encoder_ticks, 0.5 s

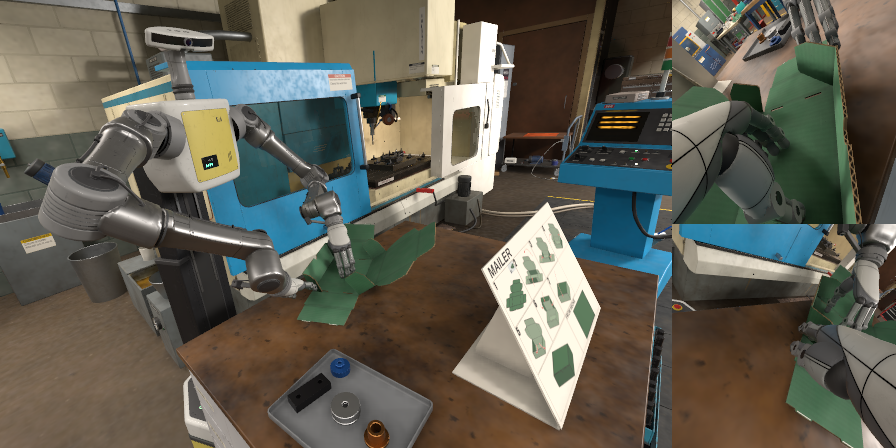R joints 50 67 -87 110 103 -31 -60, 472 -260 865, 0 0 -100, -4 100 0, 40, tips 30 105 101, 29 155 105, 5 166 110, -18 155 106. L joints 33 32 -67 108 25 -53 20, 529 13 869, 8 3 -100, -53 85 -1, 66, tips 12 -10 134, 25 -92 135, 6 -92 135, -11 -92 131. Torso joints 873. Base. Camera 867 -887 1404, -33 87 -36, 94 32 -9
2622,2814,1061,3298,3218,1690,1365,40,30,105,101,29,155,105,5,166,110,-18,155,106,2418,2418,1285,3273,2333,1442,2275,66,12,-10,134,25,-92,135,6,-92,135,-11,-92,131,873,0,0,2048

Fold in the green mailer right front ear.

2657,2739,1039,3301,3107,1706,1520,40,31,104,101,29,155,105,5,166,110,-19,156,105,2411,2415,1283,3261,2327,1452,2273,49,12,-19,134,25,-87,135,6,-89,135,-11,-92,131,872,0,0,2048
